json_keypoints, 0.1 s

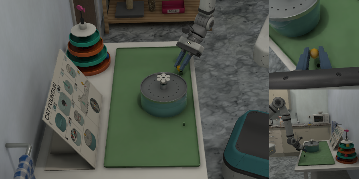R 451 326 63, 25 69 -68, 94 -35 0, 20. Camera -81 1809 1241, 35 -69 -64, -91 -42 -5
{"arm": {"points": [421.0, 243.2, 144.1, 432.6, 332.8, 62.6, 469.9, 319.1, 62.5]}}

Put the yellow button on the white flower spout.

{"arm": {"points": [421.2, 269.5, 183.9, 441.9, 355.7, 102.4, 460.9, 348.7, 102.4]}}
